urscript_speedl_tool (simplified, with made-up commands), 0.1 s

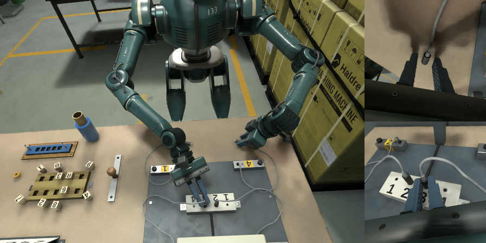R 8 642 231, 40 50 -77, -89 0 -46, 11. L 168 672 463, -44 86 26, -51 0 -86, 27. Base. Camera 1493, -7 76 65, 100 9 0

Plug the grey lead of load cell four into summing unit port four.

right: speedl(in_tool([0.004, 0.000, -0.003, 0.00, 0.02, 0.03]), a=5)
right: rq_move(254)
left: speedl(in_tool([0.009, 0.000, 0.016, 0.00, 0.00, 0.00]), a=5)
left: rq_move(193)
set_base([0.000, 0.000, 0.00])
